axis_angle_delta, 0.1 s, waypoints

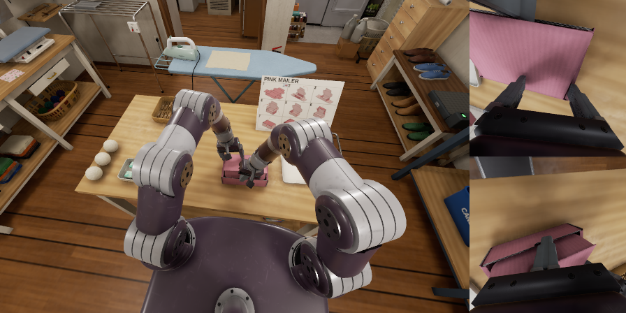R 382 24 91, -1 34 -94, -4 94 34, 0. L 489 82 91, 1 -20 -98, -5 98 -20, 85. Base. Camera 9 9 849, 54 7 -84, 13 -99 0

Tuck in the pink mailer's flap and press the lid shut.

right position: -2.4 -4.4 2.0; rotation: 0.10 0.38 -0.92 0.6; gripper: 0.0
left position: -0.4 -0.3 -1.6; rotation: 0.99 0.13 0.00 5.9; gripper: 8.5
base: 0.0 0.0 0.0
